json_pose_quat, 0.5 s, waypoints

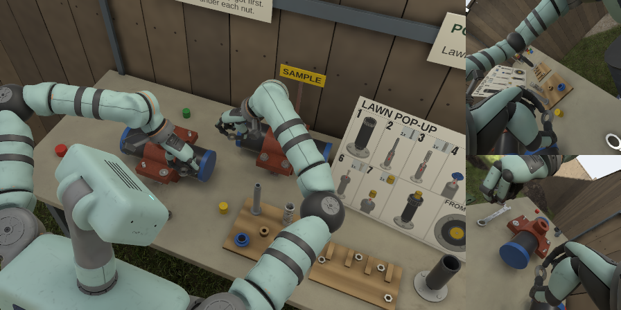R 599 -33 166, 0 0 -100, 9 100 0, 11, tips 14 23 91, 15 55 92, 5 38 53. L 446 31 167, 0 0 -100, -7 100 0, 11, tips 14 -23 91, 15 -54 92, 5 -38 53. Base. Camera -96 -341 1018, 58 26 -77, 40 -92 -1
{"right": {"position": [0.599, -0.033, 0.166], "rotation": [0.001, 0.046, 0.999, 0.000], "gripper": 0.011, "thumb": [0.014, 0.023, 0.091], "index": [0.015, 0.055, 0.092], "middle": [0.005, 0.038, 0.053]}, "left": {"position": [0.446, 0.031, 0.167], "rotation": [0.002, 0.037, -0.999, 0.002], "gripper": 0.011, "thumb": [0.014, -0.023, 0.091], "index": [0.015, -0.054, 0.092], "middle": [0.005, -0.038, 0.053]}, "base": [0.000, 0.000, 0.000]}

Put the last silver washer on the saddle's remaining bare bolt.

{"right": {"position": [0.599, -0.033, 0.167], "gripper": 0.000, "thumb": [0.015, 0.031, 0.087], "index": [0.016, 0.047, 0.088]}, "left": {"gripper": 0.000, "thumb": [0.015, -0.031, 0.087], "index": [0.017, -0.045, 0.088], "middle": [0.005, -0.038, 0.054]}, "base": [0.027, 0.116, -0.001]}
